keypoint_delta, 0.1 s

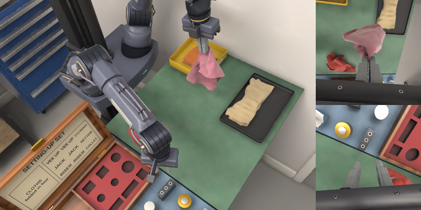R -78 909 350, 0 100 0, -99 0 15, 30. L 81 705 687, 11 99 -8, 78 -14 -62, 3. Camera 1091, -9 83 55, 99 10 0

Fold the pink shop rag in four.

R500500500 L500499499503500496496502502
